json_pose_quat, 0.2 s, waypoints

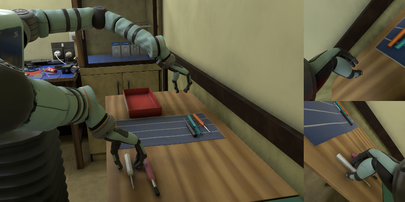R 408 -215 813, 0 0 -100, 100 3 0, 28, tips 13 19 105, 18 60 106, 4 60 106. L 655 194 874, 0 0 -100, -100 0 0, 20, tips 13 -23 105, 18 -56 105, 3 -55 105. Base. Camera 389 -828 1191, 13 94 -32, 99 -15 -3
{"right": {"position": [0.408, -0.215, 0.813], "rotation": [0.000, -0.696, -0.718, 0.000], "gripper": 0.028, "thumb": [0.013, 0.019, 0.105], "index": [0.018, 0.060, 0.106], "middle": [0.004, 0.060, 0.106]}, "left": {"position": [0.655, 0.194, 0.874], "rotation": [0.000, -0.706, 0.708, 0.001], "gripper": 0.020, "thumb": [0.013, -0.023, 0.105], "index": [0.018, -0.056, 0.105], "middle": [0.003, -0.055, 0.105]}, "base": [0.000, 0.000, 0.000]}

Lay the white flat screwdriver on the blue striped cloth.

{"right": {"position": [0.408, -0.214, 0.810]}, "left": {"rotation": [0.000, -0.706, 0.708, 0.000], "gripper": 0.021}}
